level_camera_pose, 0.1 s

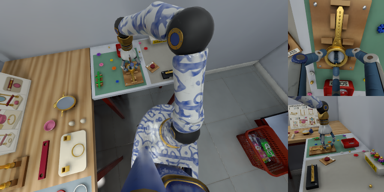R -87 545 447, 1 100 0, -97 1 23, 52, tips 0 -34 146, 30 17 146, -29 17 146. Camera 579, 0 92 39, 100 0 0
R478636362501600500403501523052t500500500i500500500m500500500

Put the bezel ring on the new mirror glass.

R478636362501600500425501567038t500516495i479488492m519489492
